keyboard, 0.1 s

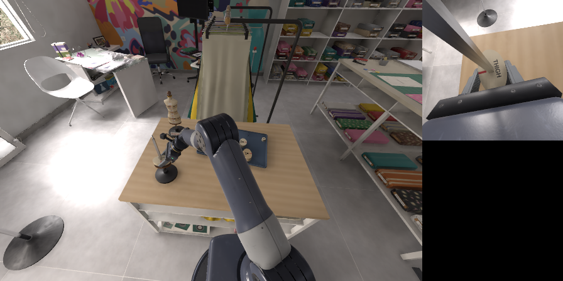R -266 652 489, -70 71 -10, -13 1 99, 55. Base. Head 6 45. Camera 1534, 0 71 70, 100 0 0

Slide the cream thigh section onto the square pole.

> a1 f5 x9
